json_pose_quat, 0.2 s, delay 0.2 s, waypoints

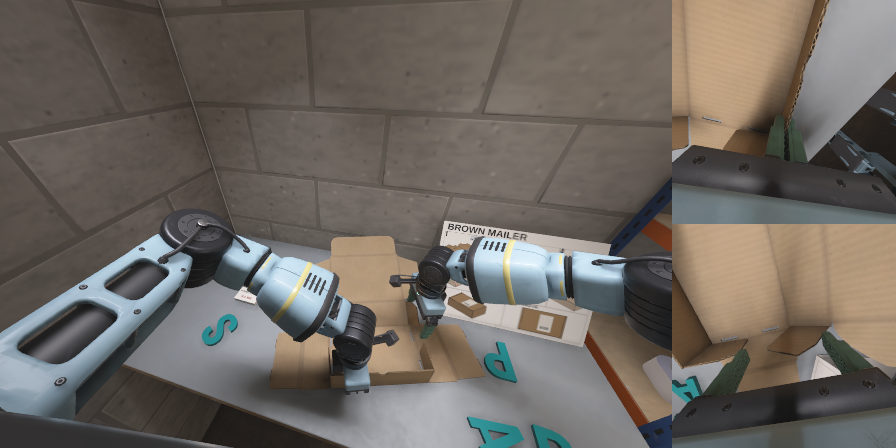R 487 -178 77, 3 1 -100, 99 16 3, 101. L 318 -3 56, 0 -1 -100, -98 -20 0, 3. Base. Camera 94 10 660, 81 9 -58, 11 -99 0
{"right": {"position": [0.487, -0.178, 0.077], "rotation": [0.006, 0.648, 0.762, 0.013], "gripper": 0.101}, "left": {"position": [0.318, -0.003, 0.056], "rotation": [0.005, 0.773, -0.634, 0.005], "gripper": 0.003}, "base": [0.000, 0.000, 0.000]}

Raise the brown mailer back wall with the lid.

{"right": {"position": [0.451, -0.184, 0.085], "rotation": [0.000, 0.644, 0.765, 0.006], "gripper": 0.100}, "left": {"position": [0.318, -0.001, 0.044], "rotation": [0.002, 0.781, -0.625, 0.001], "gripper": 0.000}}
